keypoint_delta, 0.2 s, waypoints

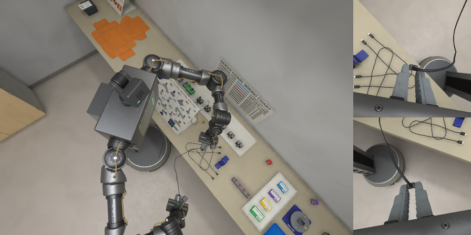R 82 1159 -95, 13 88 45, 96 0 -28, 12. L 242 1158 193, -18 88 -43, -96 -6 29, 12. Base. Camera 2284, 6 94 32, 100 -6 0

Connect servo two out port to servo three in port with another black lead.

R505500502511500496488500503 L504501501511501497488500504 B522502592
